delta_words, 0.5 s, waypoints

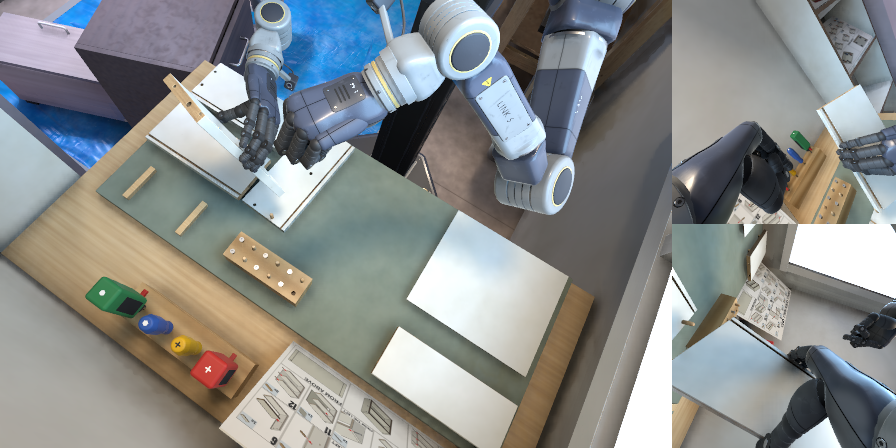R -141 599 372, -68 33 -65, 62 -22 -75, 96, tips 17 -19 119, 22 112 121, 5 111 123, -12 111 119, -28 105 102. L -24 451 275, -34 93 -14, 86 37 35, 0, tips 21 -44 80, 18 -47 124, 6 -43 74, -10 -40 66, -22 -38 60. Base. Camera 840, 7 93 35, 100 -7 0

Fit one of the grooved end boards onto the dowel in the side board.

R right 31 down 11 near 39 tipnear 3 ccw 12 tipleft 16t495510502i499486505m499491501r500495501l500500500 L right 0t500500500i500500500m500500500r500500501l500500500 B500500500
